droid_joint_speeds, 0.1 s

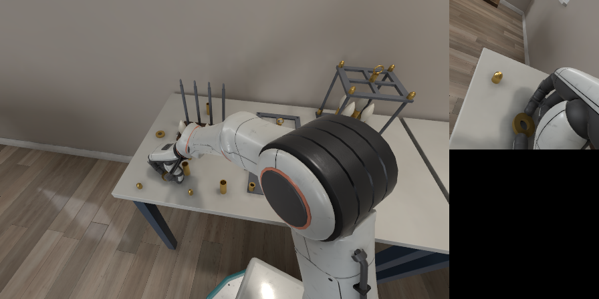R joints -59 25 108 51 26 -83, 300 585 817, -5 4 -100, 6 100 4, 19, tips 24 37 154, 24 94 156, 9 62 98, -14 57 88, -30 57 79. Torso joints 424. Base. Head 27 49. Camera 10 193 1487, 58 29 -76, 45 -89 0

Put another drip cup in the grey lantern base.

[0.00, -0.11, -0.02, -0.27, 0.08, 0.25, 0.97, 0.000, 0.000, 0.000, 0.000, 0.000, 0.000, 0.000, 0.004, -0.022, 0.001, 0.001, -0.015, -0.009, 0.010, -0.014, 0.001, 0.000, 0.000, 0.00, 0.00, 0.00]
